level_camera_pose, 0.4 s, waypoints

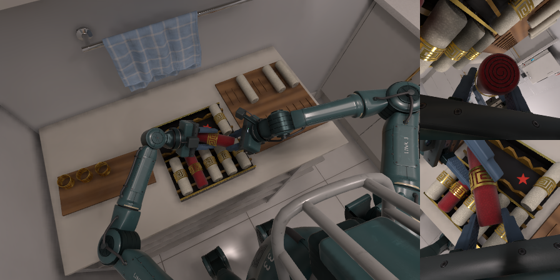R 76 754 365, -56 82 12, 22 0 98, 38. L 10 758 381, 84 48 25, 16 -67 73, 45. Base. Camera 893, 0 90 44, 100 0 0
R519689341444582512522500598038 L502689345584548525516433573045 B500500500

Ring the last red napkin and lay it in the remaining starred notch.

R519689341443582513522500598027 L503690345584548525516433573060
